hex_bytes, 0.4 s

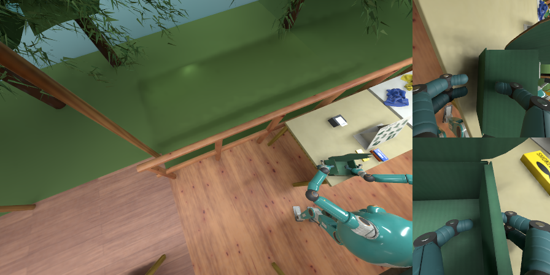R 1457 1605 291, 13 76 63, 99 -12 -6, 26, tips 0 -22 130, 12 21 131, -12 21 131. L 1165 1544 282, 64 69 33, 74 -67 -2, 42, tips 0 30 129, 12 -29 130, -12 -29 131. Base. Camera 1616, -6 92 38, 100 7 0

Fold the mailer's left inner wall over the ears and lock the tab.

800800800800800800CB080080080080080080080080080072E9EF9F6A227EA8C8AAC800800800800800800800800800800800800
